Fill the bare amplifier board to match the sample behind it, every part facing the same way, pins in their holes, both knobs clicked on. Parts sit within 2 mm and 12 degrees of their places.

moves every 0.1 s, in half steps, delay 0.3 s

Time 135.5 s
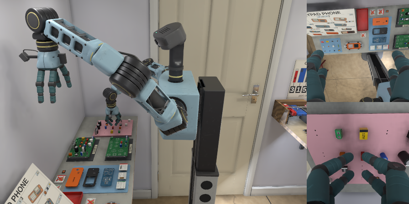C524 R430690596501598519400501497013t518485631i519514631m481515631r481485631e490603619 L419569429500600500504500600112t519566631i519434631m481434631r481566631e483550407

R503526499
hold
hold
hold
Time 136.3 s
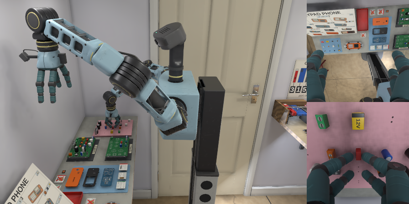C524 R429697599499598520400500497013t518485631i519514631m481515631r481485631e489605618 L419569429500600500504500600112t519566631i519434631m481434631r481566631e483550407

Rt500504500i500496500m500495500r500504500
Rt500499500i500501500m500495500r500504500
Rm500495500r500504500
Rm500496500r500504500
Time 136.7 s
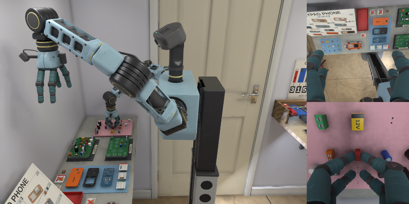C524 R428697599499598520400500496007t518489631i519512631m481509631r481489631e488606618 L419569429500600500504500600112t519566631i519434631m481434631r481566631e483550407

Rt500501500i500499500m500499500r500501500
Rt500504499i500493498m500495497r500505498
Rt500507497i500489495m500490494r500510495
R503494499t500501500i500499500m500498499r500502499
R503486499t500503499i500495499m500494498r500506498
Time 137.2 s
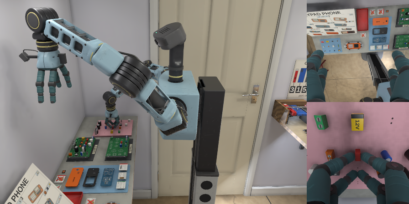C524 R428697599499598520400500496007t518489631i519512631m481506631r481492631e488606618 L419569429500600500504500600112t519566631i519434631m481434631r481566631e483550407

R503470499t500506497i500491496m500489495r500511495
R504456495t500507497i500489495m500488495
R514450477
R526452452r500511495e507484505
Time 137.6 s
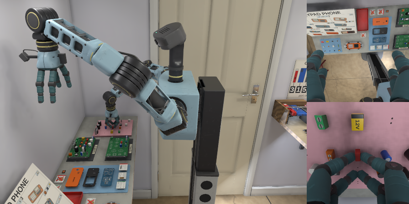C524 R428696599499598520400500496005t518489631i519511631m481505631r481493631e489605618 L419569429500600500504500600112t519566631i519434631m481434631r481566631e483550407

R544466419e498488499
R560478390e485490494
R570490371e469494485
R575496364
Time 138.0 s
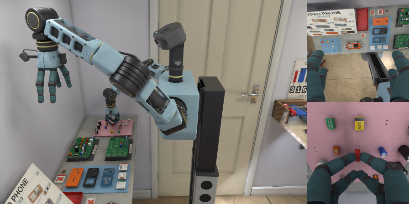C524 R430689595499598520400500496004t518490630i519510630m481505631r481493631e491603620 L419569429500600500504500600112t519566631i519434631m481434631r481566631e483550407

R574504366
R568512376
R554520405498502499500
R537528435
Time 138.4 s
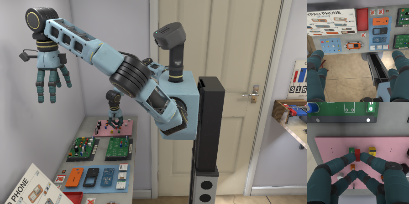C524 R440688576499598520400500496004t518490630i519510630m481505631r481493631e486603617 L419569429500600500504500600112t519566631i519434631m481434631r481566631e483550407

R521526463
R511520483
R507512494
hold
